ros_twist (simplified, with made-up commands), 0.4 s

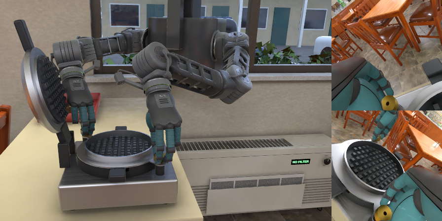R 696 15 969, 0 0 -100, 59 81 0, 22, tips 15 28 124, 24 66 125, 6 65 125, -10 41 64. L 741 271 969, 0 1 -100, -68 -74 0, 24, tips 15 -27 124, 24 -65 125, 6 -66 125, -10 -41 65. Base. Camera 1284 560 1261, -85 -43 -29, -46 89 2

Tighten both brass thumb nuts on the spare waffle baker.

right_twist: {linear: {x: 0.000, y: 0.000, z: -0.004}, angular: {x: -0.01, y: 0.01, z: -1.49}}
right_gripper: {position: 0.007}
right_thumb: {thumb_x: -0.002, thumb_y: 0.003, thumb_z: 0.002}
right_index: {index_x: 0.000, index_y: -0.005, index_z: 0.000}
right_middle: {middle_x: 0.001, middle_y: -0.007, middle_z: 0.001}
right_ring: {ring_x: 0.000, ring_y: 0.001, ring_z: -0.006}
left_twist: {linear: {x: 0.002, y: 0.000, z: 0.000}, angular: {x: -0.01, y: 0.02, z: -1.50}}
left_gripper: {position: 0.008}
left_thumb: {thumb_x: 0.000, thumb_y: -0.005, thumb_z: -0.003}
left_index: {index_x: -0.001, index_y: 0.006, index_z: -0.003}
left_middle: {middle_x: 0.000, middle_y: 0.005, middle_z: -0.003}
left_ring: {ring_x: 0.000, ring_y: 0.000, ring_z: -0.006}
cmd_vel: {linear: {x: 0.000, y: 0.000}, angular: {z: 0.000}}
